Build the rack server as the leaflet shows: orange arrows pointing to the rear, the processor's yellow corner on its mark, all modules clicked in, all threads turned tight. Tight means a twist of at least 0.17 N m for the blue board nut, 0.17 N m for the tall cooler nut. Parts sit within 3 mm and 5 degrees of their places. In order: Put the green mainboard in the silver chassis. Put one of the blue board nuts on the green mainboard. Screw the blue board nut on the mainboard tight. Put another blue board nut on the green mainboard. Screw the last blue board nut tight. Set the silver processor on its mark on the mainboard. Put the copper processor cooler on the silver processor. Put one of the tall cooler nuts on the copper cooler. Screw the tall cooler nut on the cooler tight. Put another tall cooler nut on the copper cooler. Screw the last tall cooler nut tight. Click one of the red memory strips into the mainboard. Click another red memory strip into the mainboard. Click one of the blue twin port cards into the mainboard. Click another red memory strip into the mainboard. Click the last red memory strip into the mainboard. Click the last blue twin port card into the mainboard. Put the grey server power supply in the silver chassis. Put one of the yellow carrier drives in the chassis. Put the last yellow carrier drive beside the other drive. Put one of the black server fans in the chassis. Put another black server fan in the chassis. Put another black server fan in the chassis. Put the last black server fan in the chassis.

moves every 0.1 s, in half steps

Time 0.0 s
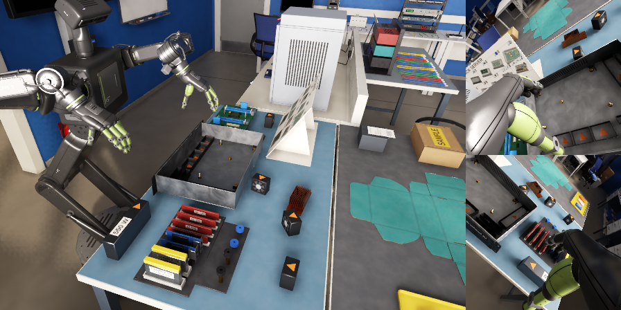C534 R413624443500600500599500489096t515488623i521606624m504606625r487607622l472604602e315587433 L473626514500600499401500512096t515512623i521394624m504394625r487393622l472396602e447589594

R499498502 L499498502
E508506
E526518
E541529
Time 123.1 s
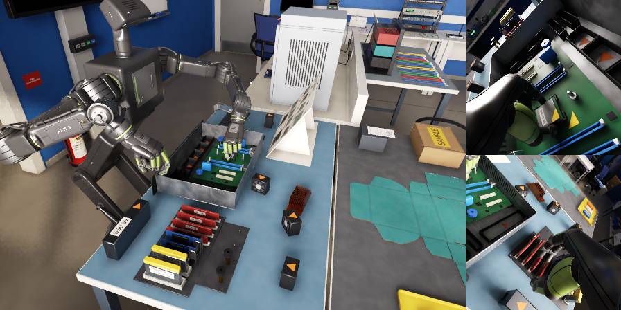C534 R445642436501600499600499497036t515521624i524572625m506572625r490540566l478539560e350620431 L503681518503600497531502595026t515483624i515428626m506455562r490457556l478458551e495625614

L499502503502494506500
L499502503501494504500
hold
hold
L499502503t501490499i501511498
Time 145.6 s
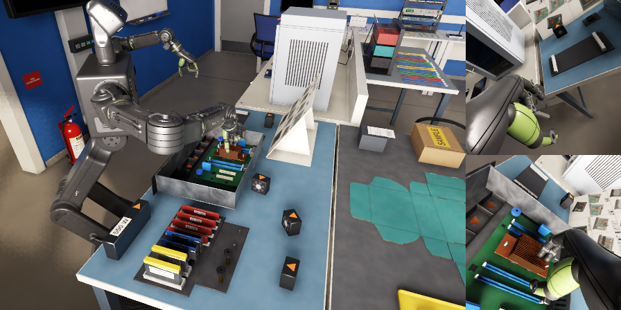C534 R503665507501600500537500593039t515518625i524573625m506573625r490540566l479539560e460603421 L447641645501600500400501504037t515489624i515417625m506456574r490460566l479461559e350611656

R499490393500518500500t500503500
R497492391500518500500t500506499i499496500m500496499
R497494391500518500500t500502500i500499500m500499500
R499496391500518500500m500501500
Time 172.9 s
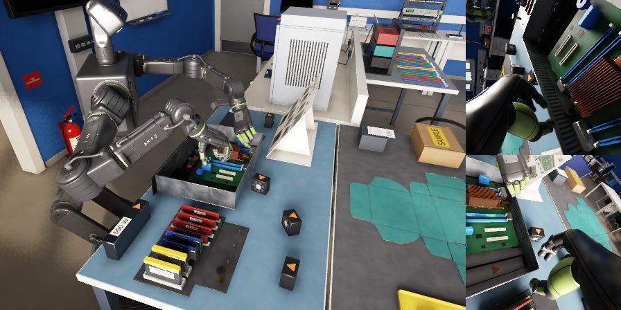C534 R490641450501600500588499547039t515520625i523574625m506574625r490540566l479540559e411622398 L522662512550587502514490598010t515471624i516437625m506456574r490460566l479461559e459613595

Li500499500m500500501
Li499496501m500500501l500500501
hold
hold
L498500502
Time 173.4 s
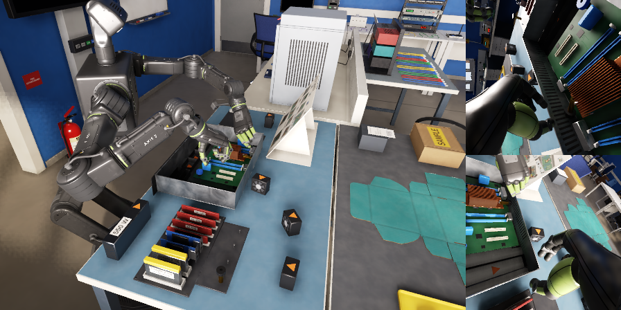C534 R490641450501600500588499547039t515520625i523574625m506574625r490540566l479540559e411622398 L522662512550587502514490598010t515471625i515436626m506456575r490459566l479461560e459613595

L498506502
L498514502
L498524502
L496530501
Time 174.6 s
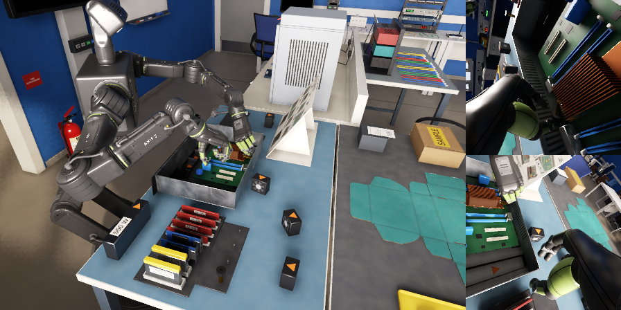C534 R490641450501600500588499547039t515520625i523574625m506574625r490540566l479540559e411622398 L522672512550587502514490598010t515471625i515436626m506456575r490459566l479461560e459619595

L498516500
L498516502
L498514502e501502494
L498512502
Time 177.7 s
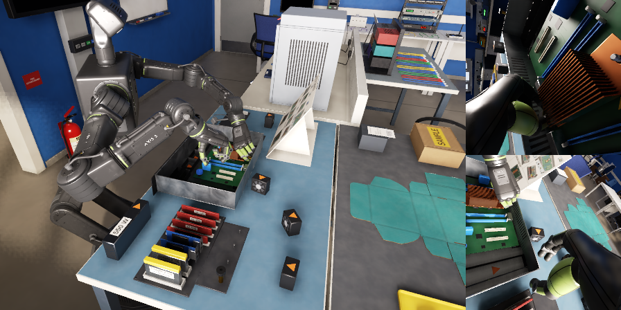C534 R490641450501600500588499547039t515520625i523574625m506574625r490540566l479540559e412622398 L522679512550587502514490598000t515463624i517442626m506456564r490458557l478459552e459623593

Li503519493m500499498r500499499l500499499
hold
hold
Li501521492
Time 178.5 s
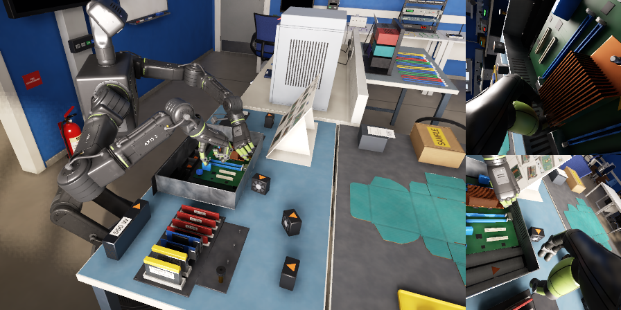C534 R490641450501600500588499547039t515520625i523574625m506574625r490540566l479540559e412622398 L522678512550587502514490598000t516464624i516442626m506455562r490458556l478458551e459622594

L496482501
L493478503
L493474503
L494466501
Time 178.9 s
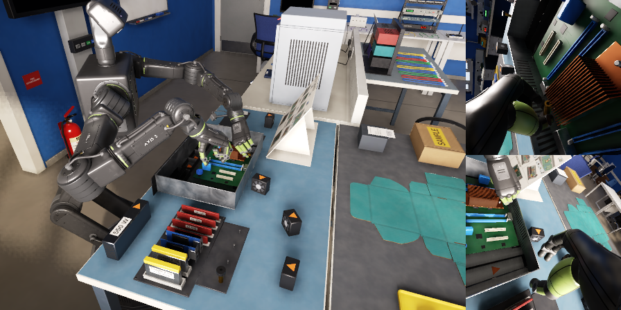C534 R490641450501600500588499547039t515520625i523574625m506574625r490540566l479540559e412622398 L521674512550587502514490598000t516464624i516443626m506455562r490458556l478458551e459620595

L494460501
L491456502
L491454502
L493454503e502472500
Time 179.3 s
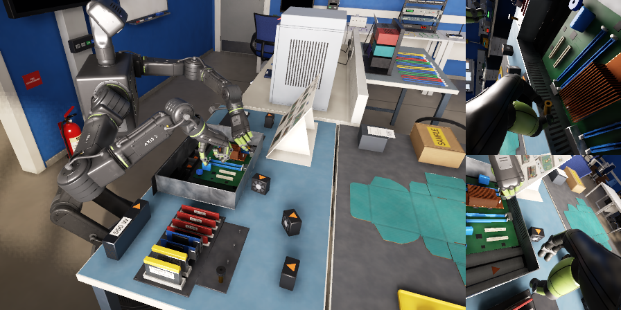C534 R490641450501600500588499547039t515520625i523574625m506574625r490540566l479540559e412622398 L520665512550587502514490599000t516464624i516443626m506455562r490458556l478458551e459615596

L493456503e502470498
L495466503
L495476503
L497486503
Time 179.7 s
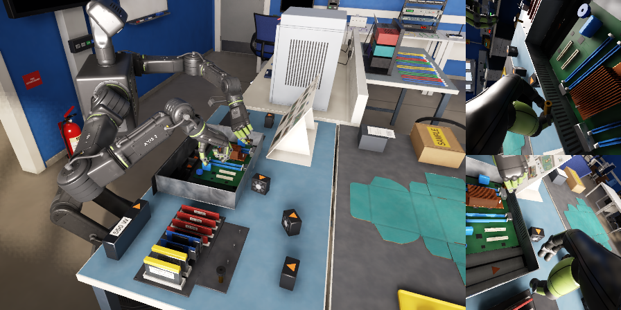C534 R490641450501600500588499547039t515520625i523574625m506574625r490540566l479540559e412622398 L519658512550587502514490598000t516464624i516443626m506455562r490458556l478458551e459610597

hold
hold
hold
R499490512501504506500t500504499i500499500m500498499 L491488502503504497500
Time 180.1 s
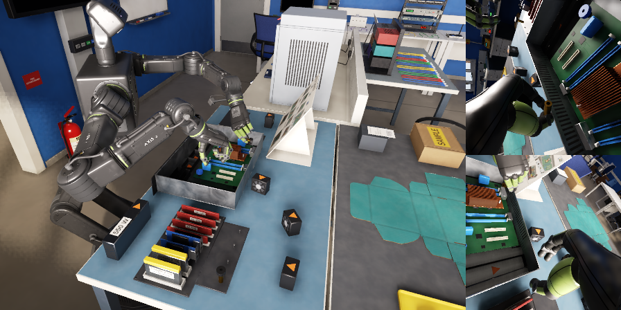C534 R490641450500600500588500547039t515520625i523574625m506574625r490540566l479540559e412622398 L519658512550587502514490598000t516464624i516443626m506455562r490458556l478458551e459610597

R503480525501508515500t500509498i500497500m500496499r500500498l500500499 L483476504508510493500
R510466545503514525500t500504499i500499500m500498499r499500500l500499500 L470458508513518488500
R517454563506520538500t500498500m500500501r500500501 L459444511518524483500
R520442574510524547500m500501501r500500501 L452432514519528478500
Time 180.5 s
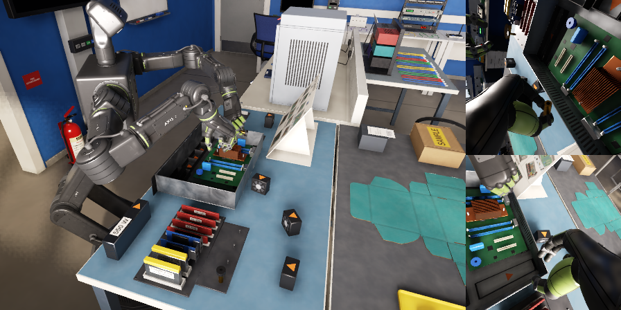C534 R492633460477597505591519536033t515524624i523572625m506572625r490540566l479539559e425609400 L513648514559580503527477593000t516464624i516443626m506455562r490458556l478458551e458604600

R523438581514526550500 L448426515520532476500e487438520
R523436581515528551500 L443422516521534472500
R521438580517528551500 L443422516517534471500
R522440578522528550500e565440559 L445424517515532470500t501482494
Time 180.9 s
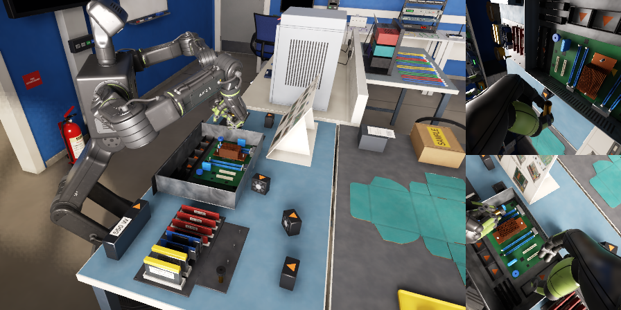C534 R496619479445580524583551522036t515521624i523572625m506572626r490540566l479539559e445591411 L502631517575566495542457580000t516464624i516443626m506455562r490458556l478458551e454591607

R521440580526528549500 L445422517513532468500
R520440578528528547500 L445424517509534467500
R518442578529526545500 L447426517505534466500
R512448574528524541500 L451432516503530470500t504481493i503518492e471474541
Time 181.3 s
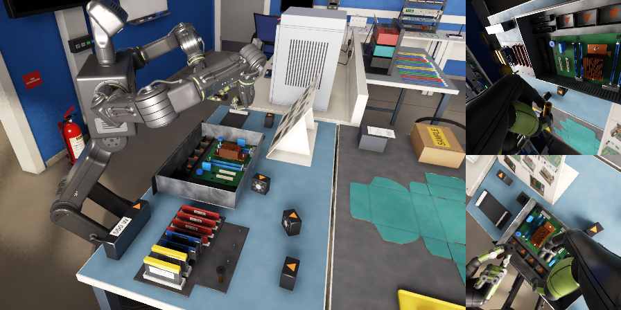C534 R500606497429549550565573520036t515521624i523572625m506572626r490540566l479539559e457583423 L491614520587545479547441566000t514465625i516443626m506455562r490458556l478458551e448583615

R505458569525522534500 L458438515502526474500
R494474556520516523500 L467454511500520480500
R482488545513510513500 L478472505501512488500
R476498534507506506500 L489486502499506494500
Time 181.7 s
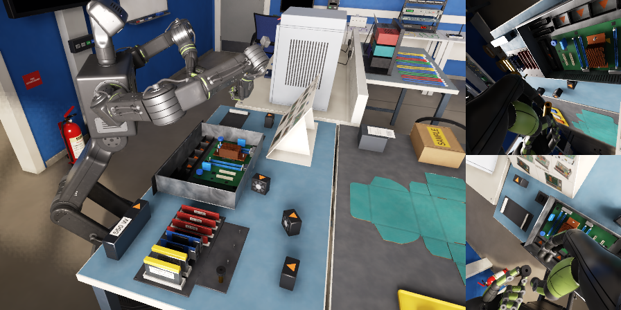C534 R499600509429530563555580523036t515521624i523572625m506572626r490540566l479539559e460584426 L485605521588534468547434559000t515465625i516444625m506455562r490458556l478458551e444580621

R474504523e493496494
R480506518
R485502513 L497498503
hold
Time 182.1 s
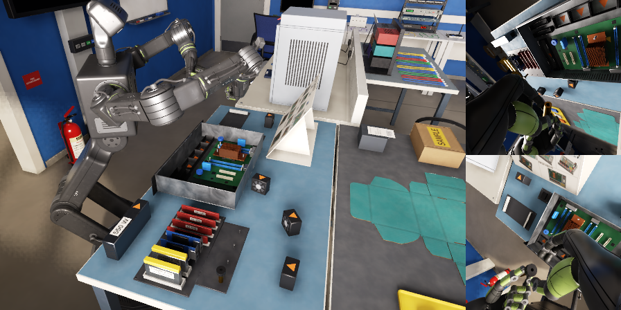C534 R495602512429530564555580523036t515521624i523572625m506572626r490540566l479539559e459583425 L485605521589533467547434559000t515465625i516444625m506455562r490458556l478458551e444580622

R495500503
hold
hold
R495498503502500502500
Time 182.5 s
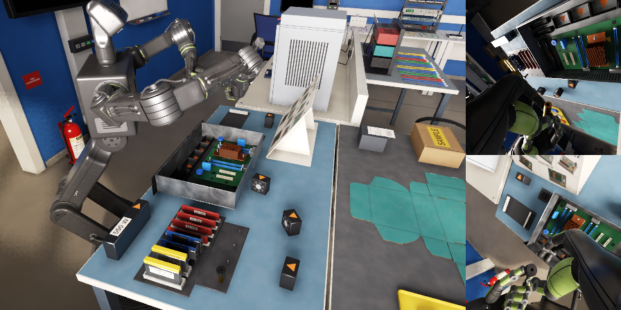C534 R495602512429530564555580523036t515521624i523572625m506572626r490540566l479539559e459583425 L485605521588533467547434559000t515465625i516444625m506455562r490458556l478458551e444580622

R493502505503500503500
R490506510505502505500
R487506512507502508500
R485506513507502508500
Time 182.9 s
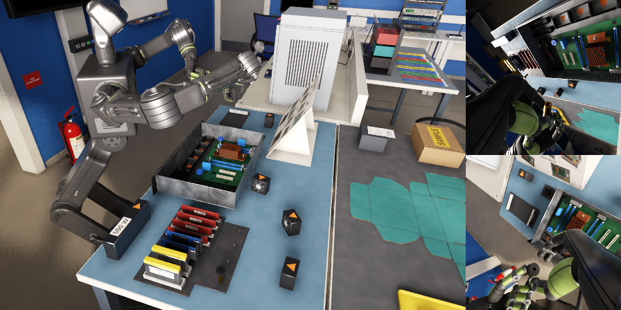C534 R493603513428524565551582526036t515521624i523572625m506572626r490540566l479539559e459585424 L485605521588533467547434559000t515465625i516444625m506455562r490458556l478458551e444580622

R482506515
R482504517502500502500
R484502515502500500500
R485502513
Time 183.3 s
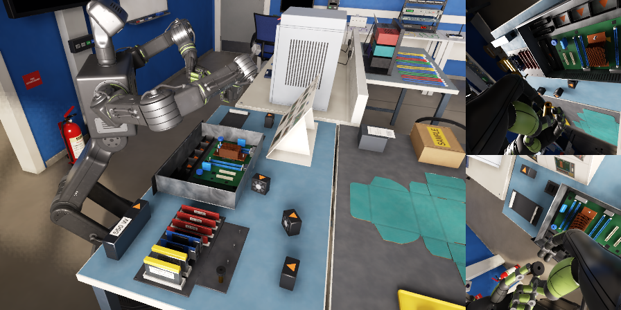C534 R490605516428521566550582528036t515521624i523572625m506572626r490540566l479539559e459586424 L485605521588533467547434559000t515465625i516444625m506455562r490458556l478458551e444580622

R485500511
R490500510
R492500507
hold
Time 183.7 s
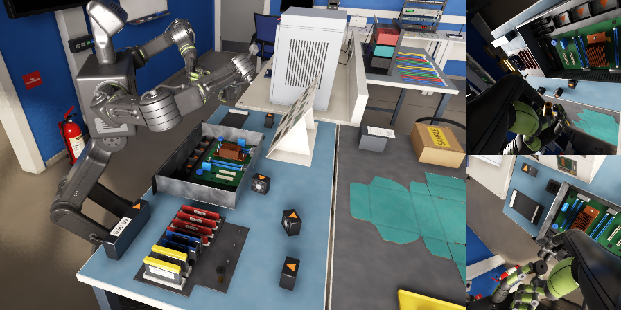C534 R489605518428521566550582528036t515521624i523572625m506572626r490540566l479539559e459586423 L485605521589533467547434559000t515465625i516444625m506455562r490458556l478458551e444580622

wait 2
Rt500504500i500496500m500495500
hold
Rt500504500i500496500m500494499
Rt500503500i500496500m500494499
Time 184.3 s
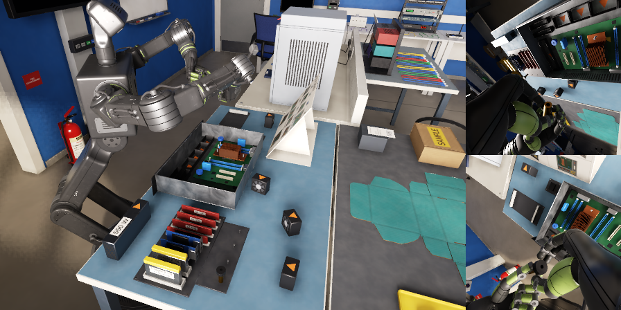C534 R489605518428521566550582528028t515525624i523569625m506567625r490540566l479539559e459586423 L485605521588533467547434559000t515465625i516444625m506455562r490458556l478458551e444580622

Rt500503500i500496500m500495500
Ri500496500m500496500
Rt499503500i500496500m500496500
Rt499503500i500496500m500495500
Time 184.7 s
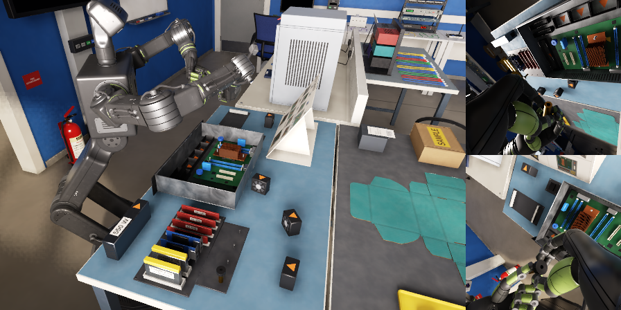C534 R489605518428521566550582528020t515528624i523564625m506562625r490540566l479539559e459586423 L485605521588533467547434559000t515465625i516444625m506455562r490458556l478458551e444580622

Rt500504500i500495500
Rt500503499i500499499m500499499
Rt501509498i500497499m500497498r500501498l500501498
Rt502516495i499494497m499494496r500500497l501500497
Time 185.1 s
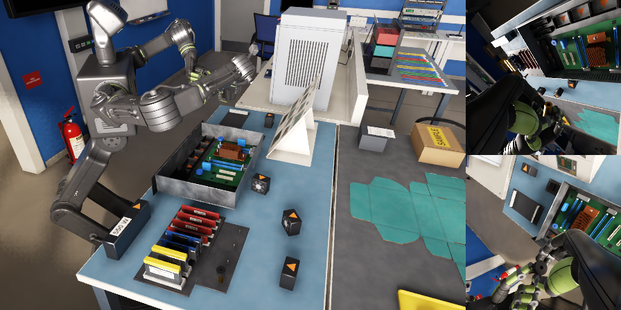C534 R489605518428521566550582528018t515529624i524563625m507561625r490540566l479539559e459586423 L485605521589533467547434559000t515465625i516444625m506455562r490458556l478458551e444580622

Rt502516495i499492498m499493497r500500497
Rt501516496i499491498m499492497r500500497l501501497
Rr500500497l501501497
Ri498490497r500500497
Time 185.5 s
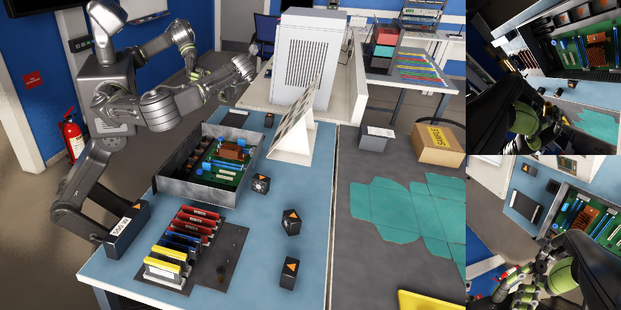C534 R489605518428522566550582528016t515531624i524563626m506560625r490540562l479540555e459586423 L485605521589533467547434559001t515465625i516444625m506455562r490458556l478458551e444580622

Rr500500497l500500498
hold
Rt502516495i499491497r500501497l500500498
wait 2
Rr499501499l500501499
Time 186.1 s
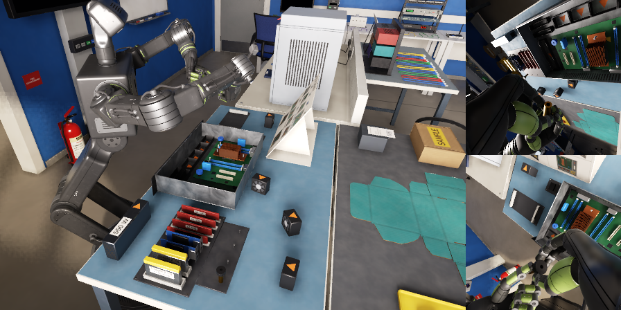C534 R489605518428521566550582528016t515530624i524562625m506560625r490541557l479541551e459586423 L485605521589533467547434559000t515465625i516444625m506455562r490458556l478458551e444580622

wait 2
Rr500501499l500501499 Lt501490497i502509497
Lt500501500i500501500
Lt500502500i499498500
Lt500504500i499496500
Lt500509499i499490499m500500502r500501502l500501501
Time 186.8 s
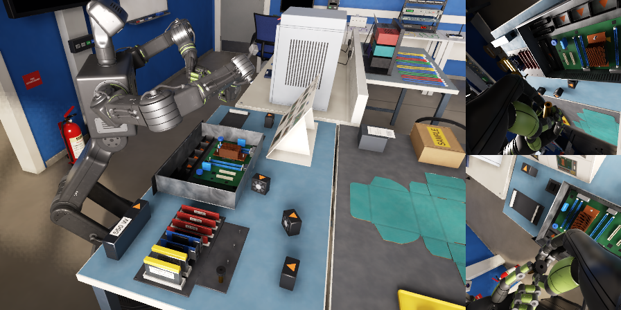C534 R489605518428521566550582528016t515530624i524562625m506560625r490542556l478542551e459586423 L485605521588533467547434559005t515468625i516441626m506455562r490458556l478458551e444580622

Li499490499m500503504r500503503l501502505
Lt500505500i499493500m500500506r500502506l500501503
Lt500501500i500498500m500502506r500501504l501502506
Lm500500507r500500503
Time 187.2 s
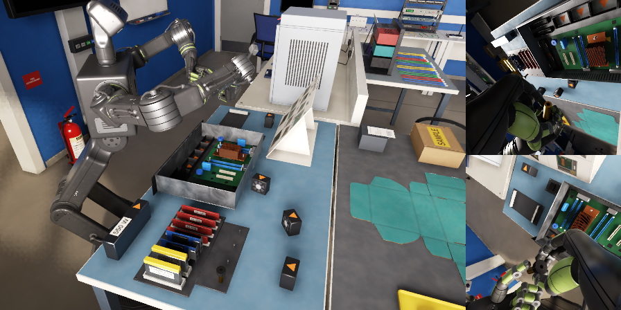C534 R489605518428521566550582528016t515530624i524562625m506560625r490542556l478542551e459586423 L485605521588533467547434559015t515475624i515432625m506457569r490460562l479460556e444580622

Lt500499500i500501500r500500502
Lm500499504r500500502l500500502
Lr500500502
Lr500500502
L495498503r500500502
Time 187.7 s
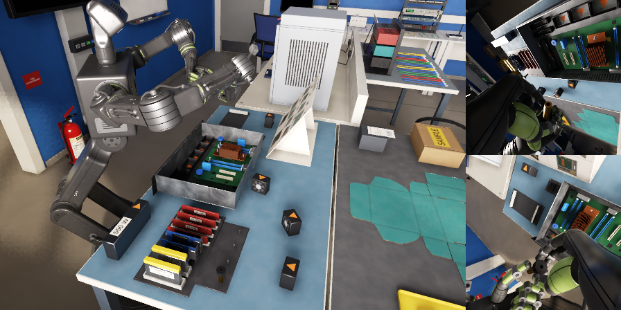C534 R489605518428521566550582528016t515530624i524562625m506560625r490542556l478542551e459586423 L485605521588533467547434559015t515474624i515432625m506457574r490460565l479461559e444580622

L489494504
L482492508
L473488512
L464484515
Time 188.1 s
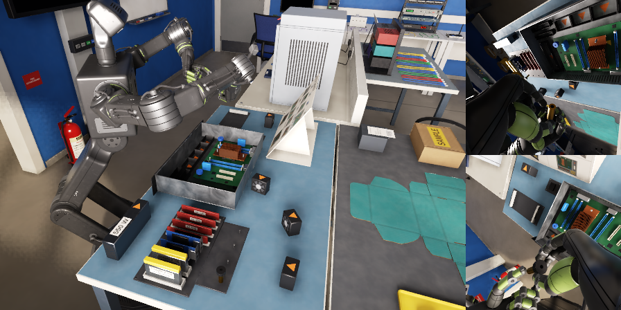C534 R489605518428521566550582528016t515530624i524562625m506560625r490542556l478542551e459586423 L481603523588533467547434559015t515474624i515432625m506457574r490460566l479461559e442579623

L460484516
L459486520502496502500
L459492530503488507500
L463500545504476511500e469474518
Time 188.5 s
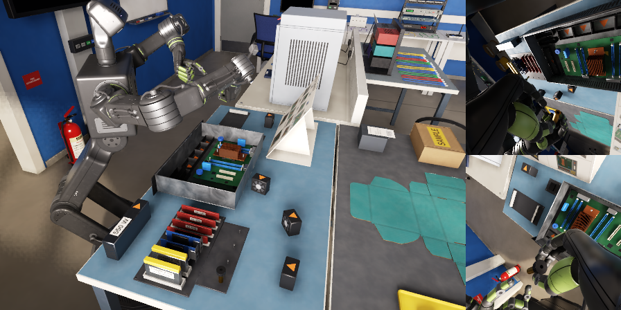C534 R489605518428521566550582528016t515530624i524562625m506560625r490542556l478542551e459586423 L472602528589537473545435562015t515474624i515432625m506457574r490460566l479461559e438576627

L468510563502460517500e465472521
L474520580503446525500e464476523
L476526589502440529500e464482525
L479528594497436530500
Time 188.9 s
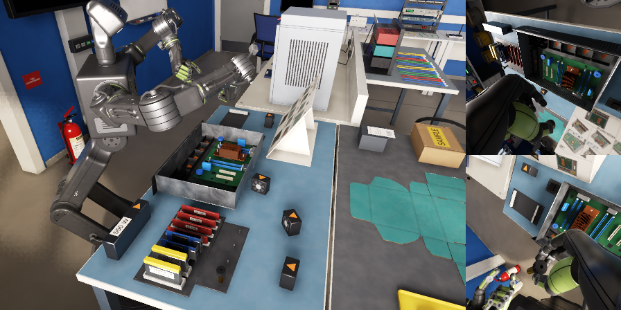C534 R489605518428521566550582528016t515530624i524562625m506560625r490542556l478542551e459586423 L467607547584553509529441576015t515474624i515432625m506457574r490460566l479461559e430571632

Ri498490497m501494498r500501500 L479528596494434529500
L481528596492434529500
L481528596488436528500
L480530598484434525500e448526552
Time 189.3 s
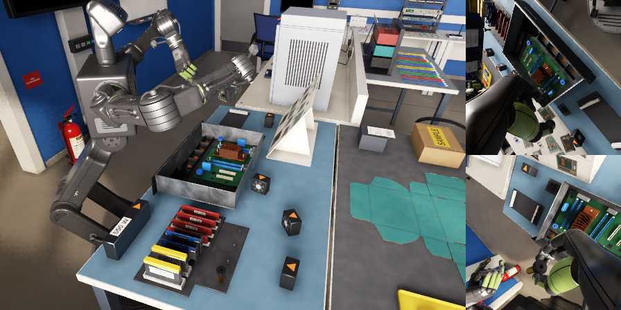C534 R489605518428521566550582528016t515530624i524562626m507560625r490543556l478542551e459587423 L463615569558571540499452588015t515474624i515432625m506457574r490460566l479461559e421574641

L482530599481434522500e439532554
L482530599479436520500e435542555
L482530600476436517500e426552555
L481530602474436515500
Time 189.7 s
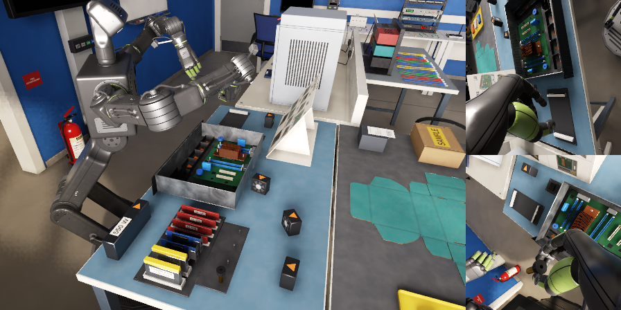C534 R489605518428522566550582528016t515530624i524562626m507560625r490543556l478542551e459586423 L458622592524586546462465585015t515474624i515432625m506457574r490460566l479461559e406583654

L481530602473436510500
L481530602472436508500
L481530602472436504500
L481532604471434500500
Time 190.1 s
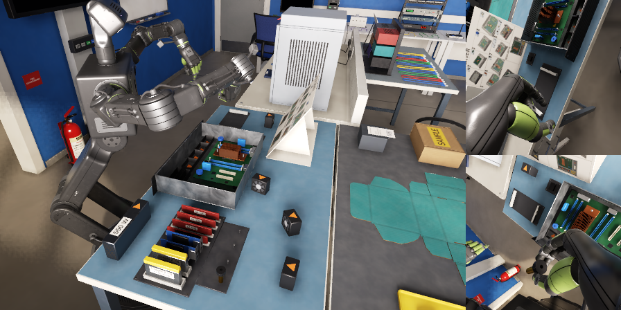C534 R489605518428522566550582527016t515530624i524562626m507560625r490543556l478542551e459586423 L453630614500595531426479564015t515474624i515432625m506457574r490460566l479461559e385598662

L479532604472434496500
L477532605473436492500
L478530600474440488500
L478528589478444487500e415548477
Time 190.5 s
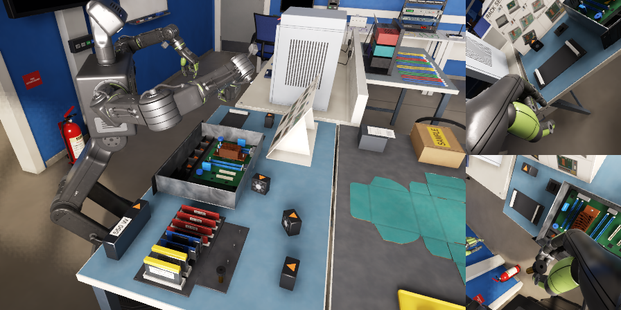C534 R489605518428522566550582527016t515530624i524562626m507560625r490543556l478542551e459586423 L449637636497600508403495525015t515474624i515432625m506457574r490460566l479461559e362611661

L482522572484454490500e439540480
L489512549490468492500
L494506525495482495500
L496502507
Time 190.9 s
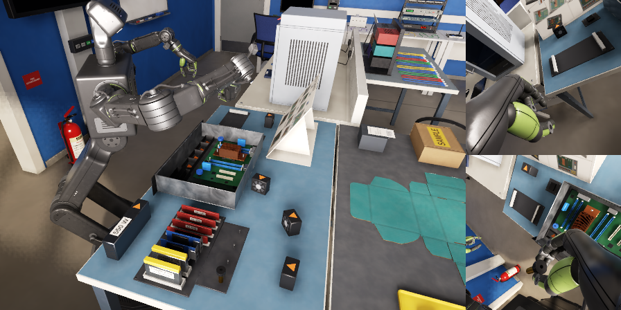C534 R489605518428522566550582527016t515530624i524562626m507560625r490543556l478542551e459587424 L447641645501600500400501504015t515474624i515432625m506457574r490460566l479461559e352617657

L498498500
hold
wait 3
L499498496
hold
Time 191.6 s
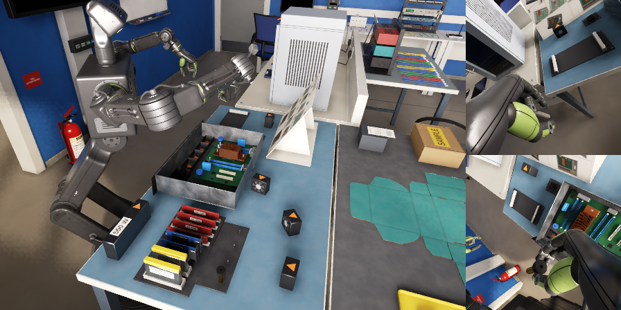C534 R489605518428522566550582527016t515530624i524562626m507560625r490543556l478542551e459587424 L447640645501600501400501504015t515474624i515432625m506457574r490460566l479461559e352617657

L499498496
hold
hold
R502502498497492497500
